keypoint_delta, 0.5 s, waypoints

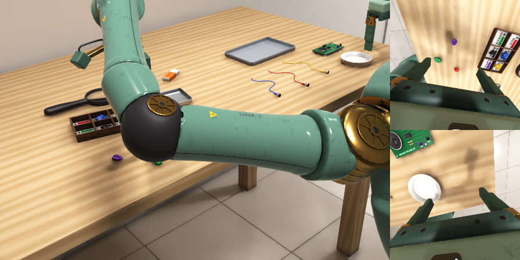R 506 471 1271, 0 100 0, 82 0 57, 110. L -143 429 819, 0 100 1, -37 0 93, 110. Camera 522, -2 50 87, 100 4 0

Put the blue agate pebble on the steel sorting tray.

R500500500 L462503549528501434476500566
